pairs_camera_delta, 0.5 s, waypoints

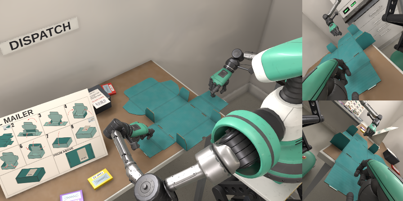R 330 -25 1641, -13 79 61, -75 33 -58, 26, tips 17 18 106, 16 75 108, 6 43 74, -10 40 66, -22 39 60. L -33 185 1415, 10 65 75, -76 54 -36, 26, tips 16 -18 107, 16 -75 108, 6 -44 74, -10 -41 66, -21 -39 60. Base. Camera 1137, 1 -72 -69

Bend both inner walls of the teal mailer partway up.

R: position x=+0 y=+5 z=+12 rotation rx=+0.5 ry=+0.1 rz=-0.1 grip=+1 thumb thumb_x=+0 thumb_y=+0 thumb_z=+0 index index_x=+0 index_y=+0 index_z=+0 middle middle_x=+0 middle_y=+0 middle_z=+0 ring ring_x=+0 ring_y=+0 ring_z=-1 little little_x=+0 little_y=+0 little_z=+0 | L: position x=-5 y=+9 z=+8 rotation rx=-0.1 ry=-0.1 rz=+0.2 grip=-1 thumb thumb_x=+0 thumb_y=+0 thumb_z=+0 index index_x=+0 index_y=+0 index_z=+0 middle middle_x=+0 middle_y=+0 middle_z=+0 little little_x=+0 little_y=+0 little_z=+0 | base forward=+0 left=+0 turn_left=+0.0
